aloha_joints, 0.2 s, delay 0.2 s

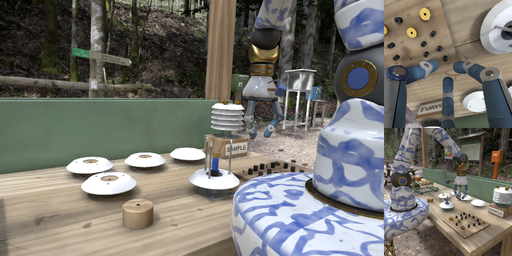R joints 6 13 -19 123 6 45 -71, 392 -139 143, 0 0 -100, 74 67 0, 24, tips 0 -25 146, 16 9 146, -16 9 146. Torso joints 521. Camera -109 438 266, 80 -57 -16, -58 -82 4
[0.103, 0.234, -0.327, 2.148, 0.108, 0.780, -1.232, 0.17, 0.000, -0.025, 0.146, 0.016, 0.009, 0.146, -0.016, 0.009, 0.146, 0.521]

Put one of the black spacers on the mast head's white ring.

[0.240, 0.374, -0.285, 2.139, 0.171, 0.651, -1.508, 0.14, 0.000, -0.021, 0.145, 0.014, 0.008, 0.145, -0.014, 0.008, 0.145, 0.521]
